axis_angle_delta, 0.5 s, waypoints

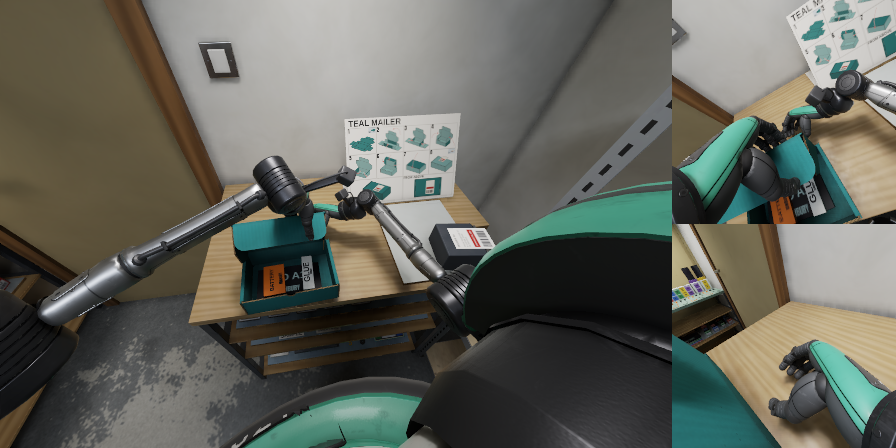R 539 -187 870, -10 74 -67, 99 14 0, 45, tips 15 17 124, 21 77 125, 4 77 125, -12 77 122, -28 79 110. L 435 -163 1017, -7 -12 -99, -96 27 4, 49, tips 14 -12 125, 21 -76 125, 4 -77 125, -13 -78 122, -26 -75 109. Base. Head -29 46. Camera 83 -39 1418, 59 -33 -73, -48 -88 1

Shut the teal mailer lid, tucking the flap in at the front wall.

right position: 0.0 0.0 0.0; thumb: 0.0 0.0 0.0; index: 0.0 0.0 0.0; middle: 0.0 0.0 0.0; ring: 0.0 0.0 0.0; little: 0.0 0.0 0.0
left position: -1.3 0.4 -1.3; rotation: -0.24 -0.97 -0.01 7.8; gripper: 2.5; thumb: 0.1 -2.6 -0.5; index: 0.0 1.1 -0.2; middle: 0.0 0.8 -0.2; ring: 0.0 0.2 0.0; little: 0.0 0.1 0.0
base: 0.0 0.0 0.0
